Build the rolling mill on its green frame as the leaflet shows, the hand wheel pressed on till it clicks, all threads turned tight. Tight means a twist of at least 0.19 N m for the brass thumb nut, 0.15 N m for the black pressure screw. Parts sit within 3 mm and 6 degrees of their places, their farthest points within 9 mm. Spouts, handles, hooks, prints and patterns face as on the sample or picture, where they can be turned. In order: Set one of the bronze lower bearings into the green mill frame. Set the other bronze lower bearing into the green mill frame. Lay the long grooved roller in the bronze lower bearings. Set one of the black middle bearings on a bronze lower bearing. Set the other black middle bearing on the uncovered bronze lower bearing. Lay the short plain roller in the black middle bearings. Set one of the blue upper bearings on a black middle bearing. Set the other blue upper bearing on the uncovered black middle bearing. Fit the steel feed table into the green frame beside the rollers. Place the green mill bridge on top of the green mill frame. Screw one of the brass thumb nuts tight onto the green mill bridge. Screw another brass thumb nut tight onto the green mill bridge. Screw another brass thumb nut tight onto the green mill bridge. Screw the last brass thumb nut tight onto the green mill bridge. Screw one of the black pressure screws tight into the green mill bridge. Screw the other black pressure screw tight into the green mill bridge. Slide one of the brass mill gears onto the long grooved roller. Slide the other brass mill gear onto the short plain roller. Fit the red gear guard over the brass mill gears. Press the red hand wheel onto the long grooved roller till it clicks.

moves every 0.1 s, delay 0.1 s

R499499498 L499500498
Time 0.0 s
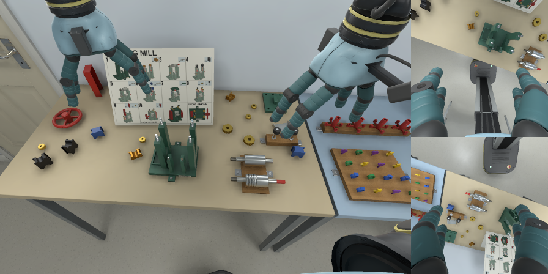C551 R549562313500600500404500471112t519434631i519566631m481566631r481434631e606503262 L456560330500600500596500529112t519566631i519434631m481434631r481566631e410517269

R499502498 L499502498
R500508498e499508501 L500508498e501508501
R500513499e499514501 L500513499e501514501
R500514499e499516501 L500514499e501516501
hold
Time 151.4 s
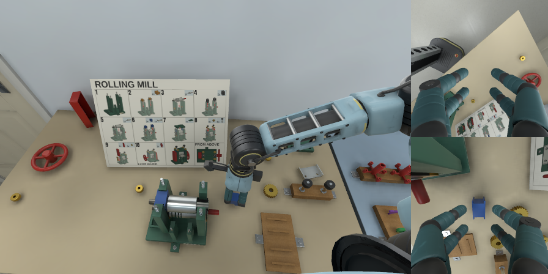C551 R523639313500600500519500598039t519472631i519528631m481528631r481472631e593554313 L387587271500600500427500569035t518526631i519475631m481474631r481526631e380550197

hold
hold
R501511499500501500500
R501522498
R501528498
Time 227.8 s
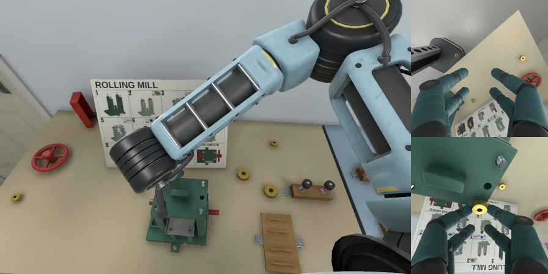C551 R474607311487590542404500470021t518482631i519519632m481515631r481485631e546530318 L387588271500600500427500569035t518526631i519475631m481474631r481526631e380550197

Rt500512495i500479491m500483492r500517492
Rt500524487i500460477m500465477r500535477
Rt500534478i500451460m500457462r500543462
Rm500464467r500536467
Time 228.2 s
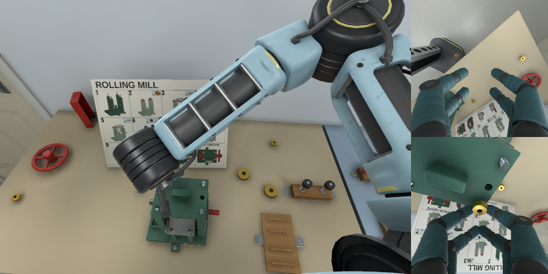C551 R474607311486590542405500468016t519484630i519517631m481505627r481495627e547530319 L387588271500600500427500569035t518526631i519475631m481474631r481526631e380550197

Ri500452460m500464467r500536467
hold
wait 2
R503499499500524500500
R506499499499548500500
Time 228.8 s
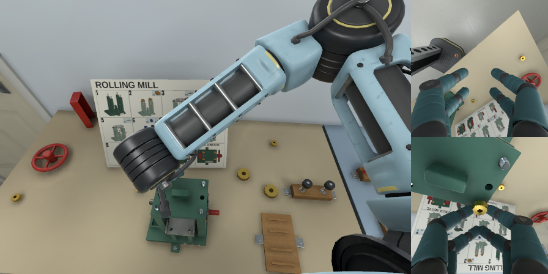C551 R474607311486590542405500468016t519485629i519517631m481505627r481496627e547530319 L387588271500600500427500569035t518526631i519475631m481474631r481526631e380550197

R507499499500567500500
R507499497500575500500
R507499496500578500500
R506499495500579500500
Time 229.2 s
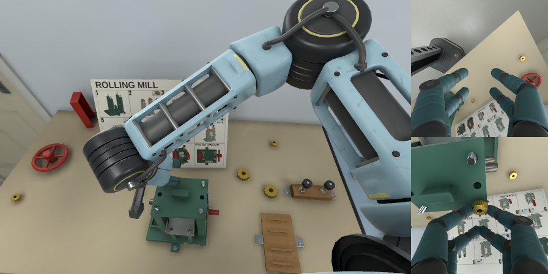C551 R477607311512590542404500527016t519485630i519516631m481505627r481496627e537533317 L387588271500600500427500569035t518526631i519475631m481474631r481526631e380550197

R505499494500579500500e479515495
R503499493500579499500e486514497
R502499493500579500500
R500499493500579500500
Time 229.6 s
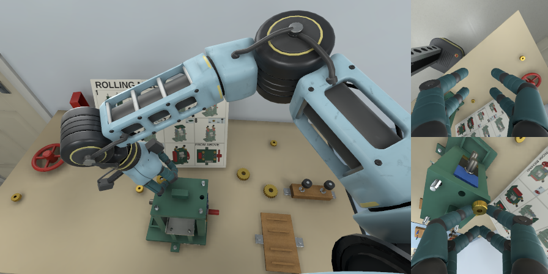C551 R479607309539590518458500591016t519484630i519516631m481505627r481496627e530538315 L387588271500600500427500569035t518526631i519475631m481474631r481526631e380550198

R499499494501579500500
R497499494500579500500
R496499495500580500500
R495499497500580500500e537503512
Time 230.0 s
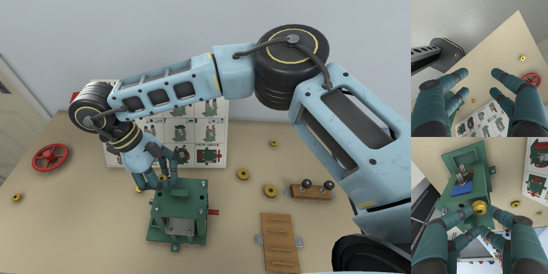C551 R479607306540590482541500591016t519484630i519516631m481505627r481496627e532542317 L387588271500600500427500569035t518526631i519475631m481474631r481526631e380550198

R494499498500580500500e544498511
R494499500500580501500e549493509
R494499502500580501500
R494499503500580501500
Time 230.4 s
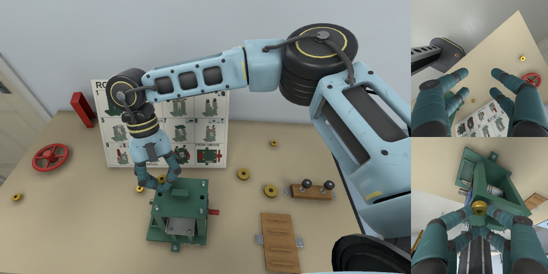C551 R476608304513590459596499528016t519485630i519516631m481505627r481496627e545542321 L387588271500600500427500569035t518526631i519475631m481474631r481526631e380550198

R495499505499580501500
R496499506499580501500
R497499507500580502500e533464490
R499499508500579502500e516449484
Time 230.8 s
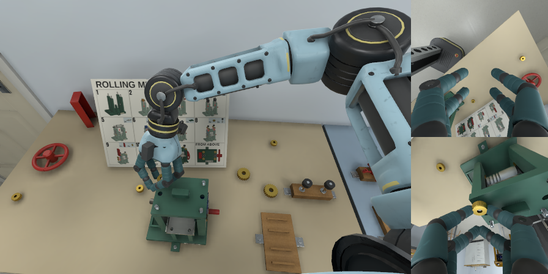C551 R473607305477591465583499444016t519485629i519516631m481505627r481496627e560537322 L387588272500600500427500569035t518526631i519475631m481474631r481526631e380550198

R500498507500575502500e497439478
R502498507499571503500e476432469
R503499507500568502500e467440469
R505499506500567501500e472470483
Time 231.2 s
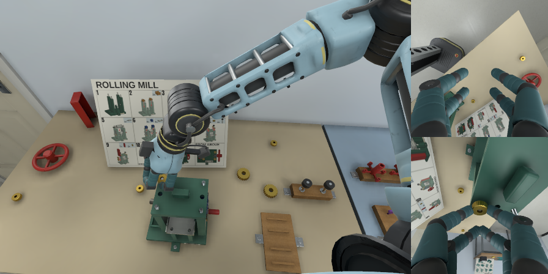C551 R471608307458590495514500401016t519485629i519517631m481505627r481496627e562520316 L387588272500600500427500569035t518526631i519475631m481474631r481526631e380550198

R505499505500559501500t500521490i501466480m500475483r500525483e483499499
R505498503501541502500t500504499i500494498m500495498r500505498e492510506
Rt500499500i500502500m500502500r500498500e496510506
Rt500496500i500503500m500503500r500497500
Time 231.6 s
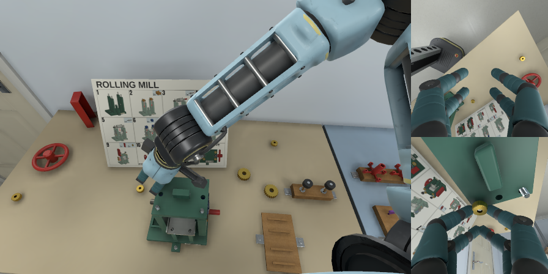C551 R473607310463590521451500413017t519484630i519518631m481505627r481495627e556514312 L387588271500600500427500569035t518526631i519475631m481474631r481526631e381550198

Rt500493500i500504500m500510501r500490501
Rt500492500i500504499m500512502r500488502
Rt500497501m500512503r500488503
Rt500499501i500501500m500509502r500491502
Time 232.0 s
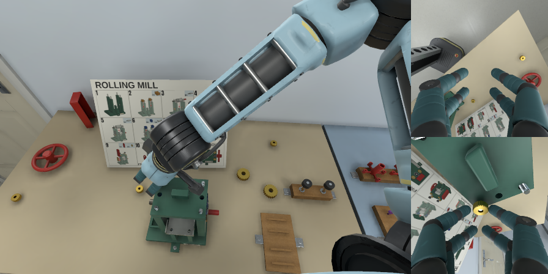C551 R473607310463590525445500417029t519478630i519523631m481514628r481487628e554516313 L387588271500600500427500569035t518526631i519475631m481474631r481526631e380550197

R501499499500491500500r500494502e509509505
R500497497500469500500m500504501
R500494495500447500500e534524511
R500492494500433500500
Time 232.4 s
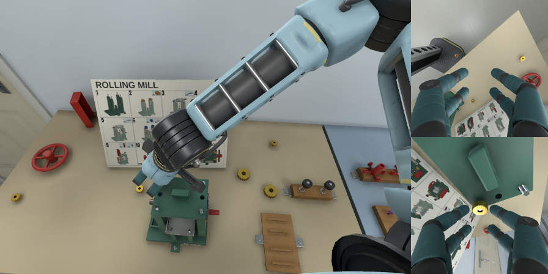C551 R472607309462590521453500412031t519477631i519524631m481522630r481478631e557517314 L387588271500600500427500569035t518526631i519475631m481474631r481526631e380550197

R501492494500427501500r500499500
R502494494500423501500
R503496493499421502500
R505498492499420502500
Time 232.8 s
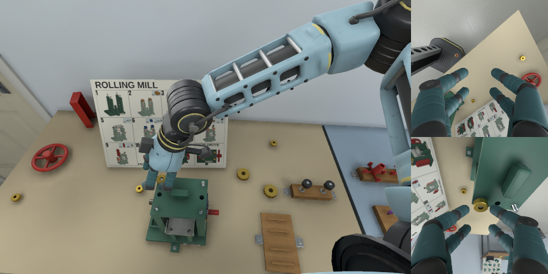C551 R472605307459591490525500403031t519477631i519524631m481523631r481477631e566529318 L387588271500600500427500569035t518526631i519475631m481474631r481526631e380550197

R506499492498420502500
R507499494499419501500
R507499495499420501500
R508498497499420501500e446508497
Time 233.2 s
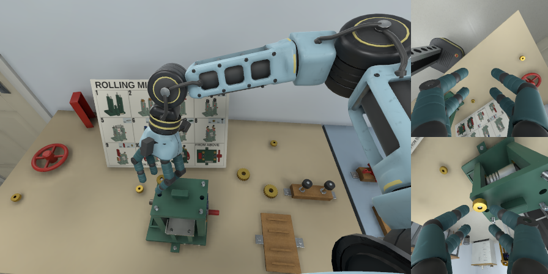C551 R474605305482590461590500457031t519477631i519524631m481523631r481477631e559541322 L387588271500600500427500569035t518526631i519475631m481474631r481526631e380550197

R508499498499420500500e444501493
R508499500500420500500e446495489
R507499502500420500500
R507499504500421500500
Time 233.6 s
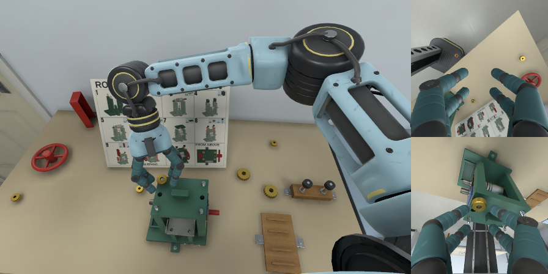C551 R477605304518590461591500542031t519477631i519524631m481523631r481477631e543543320 L387588271500600500427500569035t518526631i519475631m481474631r481526631e380550197

R506499505500421500500
R504499506500421499500e475487488
R503499506501421499500e483482490
R501499506501421499500e490480492
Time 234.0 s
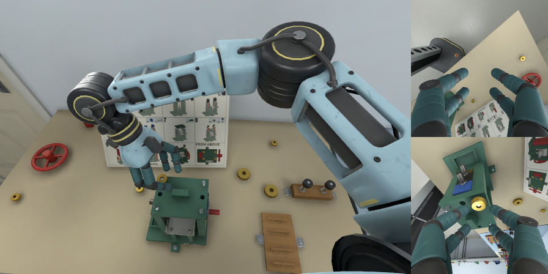C551 R479604306541590488527500596031t519477631i519524631m481523631r481477631e532540317 L387587271500600500427500569035t518526631i519475631m481474631r481526631e380550197

R500499506501421500500
R498499506500421500500
R497500505500421499500
R496503504500421499500
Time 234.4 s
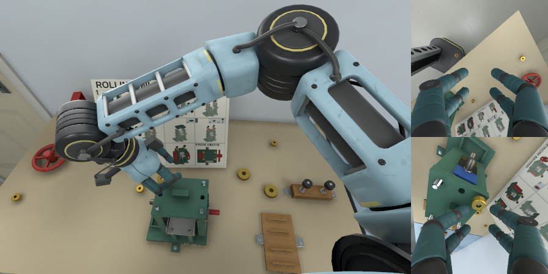C551 R479605310535590525444499583031t519477631i519524631m481523631r481477631e531535315 L387588271500600500427500569035t518526631i519475631m481474631r481526631e380550197

R495505502501421499500
R494507500500421500500
R495506498500428500500t500508500i500492500m500492500r500508500
R497504497500449500500t500505499i500492498m500492498r500508498
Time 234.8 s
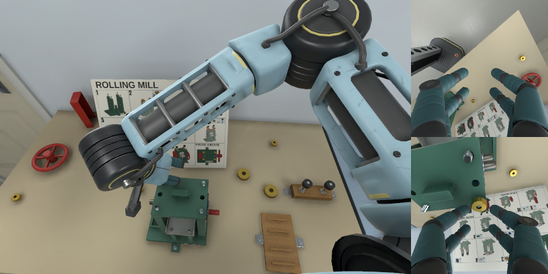C551 R476606312504590544401500511031t519477631i519524631m481523631r481477631e540532317 L387588271500600500427500569035t518526631i519475631m481474631r481526631e380550197

Rt500501500i500499500m500499500r500501500
Rt500504500i500501500m500496500r500504500
R501500499t500503501
Rt500504500
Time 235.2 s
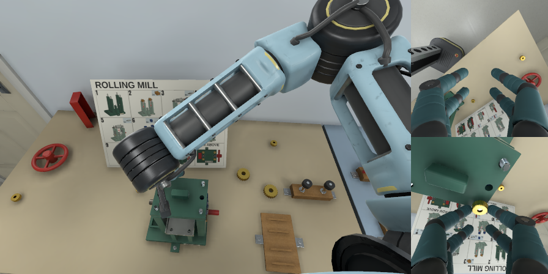C551 R474607311485590541406500467023t519481631i519520631m481518631r481482631e547531319 L387588271500600500427500569035t518526631i519475631m481474631r481526631e380550197

Rt500502500i500498500m500496500r500503500
Rt500516493i500476490m500478489r500522489
Rt500528483i500459474m500462473r500538473
Rt500534477i500453463m500460464r500541464
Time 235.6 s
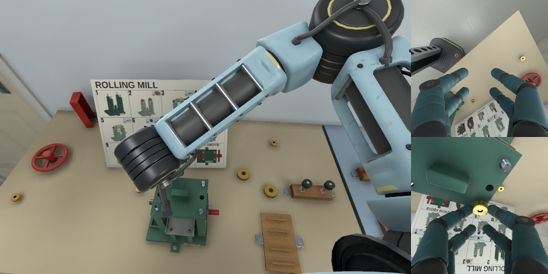C551 R474607311485590541406500467018t519484631i519519631m481510629r481490629e547531319 L387588271500600500427500569035t518526631i519475631m481474631r481526631e380550197

Rm500466469r500535469
Rt499533479i500453462m500465469r500535469
Rr500535468
hold
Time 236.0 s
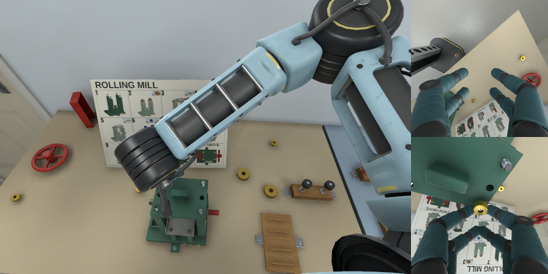C551 R474607311485590541406500467016t519486630i519518630m481504626r481495626e547531319 L387588271500600500427500569035t518526631i519475631m481474631r481526631e380550197

hold
R503499500500524500500
R505499500500548500500
R506499499500568500500
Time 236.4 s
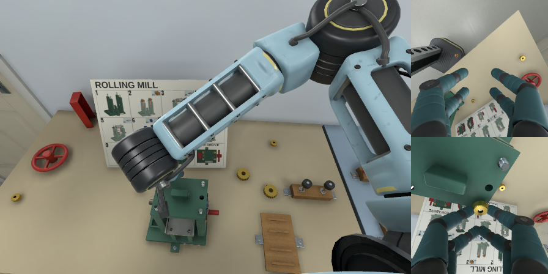C551 R475607311490590542403499478016t518486630i519518630m481504626r481495626e546531319 L387588271500600500427500569035t518526631i519475631m481474631r481526631e380550197

R506499498501575500500
R506499497501578500500
R506499496501579499500
R505499495501580500500e478513494
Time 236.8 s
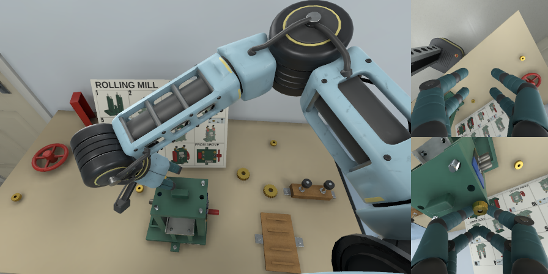C551 R478608311523590536416500554016t518485630i519517630m481504626r481495626e534535317 L387588271500600500427500569035t518526631i519475631m481474631r481526631e380550198

R504499494501580500500
R502499494500580500500
R501499494500580500500
R500499494500580500500
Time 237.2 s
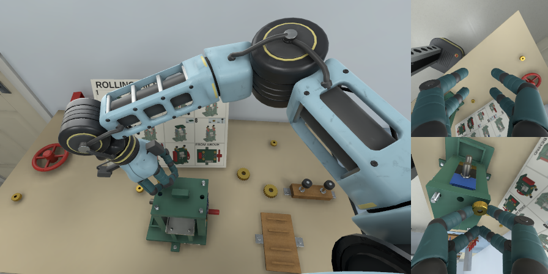C551 R479608308543590506487500599016t518485630i519517630m481504626r481495626e530539316 L387588272500600500427500569035t518526631i519475631m481474631r481526631e380550198

R498499495500580499500
R497499496500580499500
R496499497500581500500e537503512
R495499498500581500500e544498511
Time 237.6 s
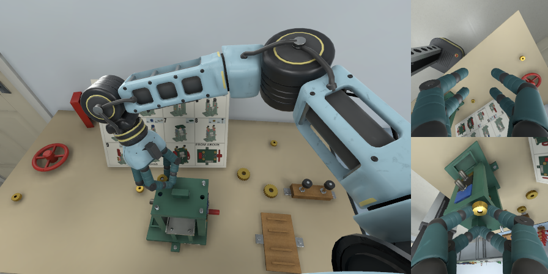C551 R478608305532590471567500574016t518485630i519517630m481504626r481495626e535543318 L387588272500600500427500569035t518526631i519475631m481474631r481526631e380550198

R495499500500581500500
R495499501499580500500
R495499503499580501500
R496499504499580501500
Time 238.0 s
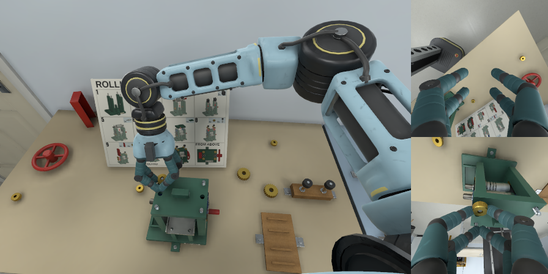C551 R475607304499590457600500497016t517485630i519517630m481504626r481495626e549542322 L387587271500600500427500569035t518526631i519475631m481474631r481526631e380550198

R496499505499581501500t502533479i499453462
R497499506499581501500i499453462e533462490
R498498507499580501500i499453462e517450486
R500498507499577502500t500533479i499453461e499441480
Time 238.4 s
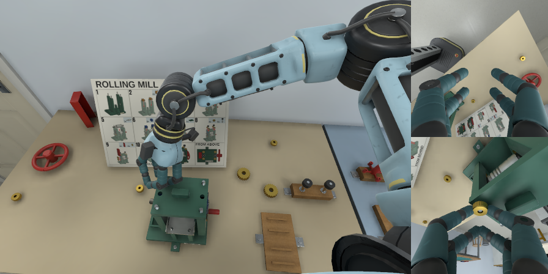C551 R472607306466591474561500421016t519485630i519517630m481504626r481495626e563536321 L387587272500600500427500569035t518526631i519475631m481474631r481526631e380550198

R502499507499573502500i499453461e482438475
R504499506499571502500i499453461e475453479
R505499505500570501500i499453461e475478490
R505499504500560501500t500518492i499471485m500480487r500521487e482501501
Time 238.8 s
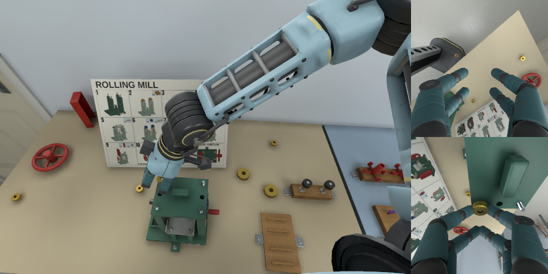C551 R472608308458590506486500401016t519485630i519517630m481504626r481495626e561518315 L387588272500600500427500569035t518526631i519475631m481474631r481526631e380550198

R504498503501540502500t501500500i500501500m500501500r500501500e489509505
R503498501t500498500i500502500m500502500r500498500
Rt500496500i500504500m500504500r500496500
Rt500494500i500505500m500509501r500490501
